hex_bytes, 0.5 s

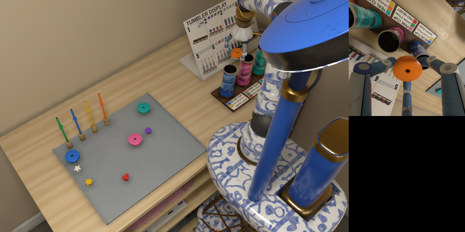R 255 1007 1131, -1 100 0, -74 -1 -67, 51, tips 0 -32 146, 29 18 146, -30 18 146. Base. Camera 2084, -1 79 62, 100 2 0

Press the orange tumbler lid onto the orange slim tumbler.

8911F47A480F8057FCBE1800800800800800800800800800800800800
